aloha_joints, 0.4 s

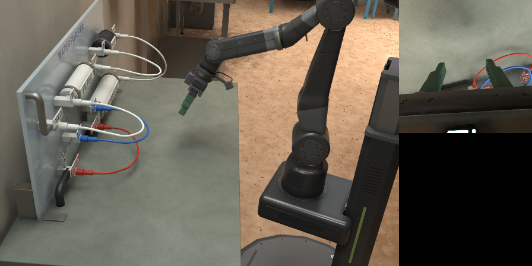R joints -16 7 102 16 46 -11, 467 102 128, 36 32 -88, -35 92 19, 70. Torso joints 292. Base. Camera -177 1373 890, 36 -78 -52, -90 -44 5
[-0.287, 0.122, 1.779, 0.288, 0.797, -0.190, 0.63, 0.292, 0.000, 0.000, 0.000]

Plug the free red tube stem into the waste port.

[-0.436, 0.013, 1.842, -0.025, 0.844, 0.055, 0.63, 0.292, 0.000, 0.000, 0.000]
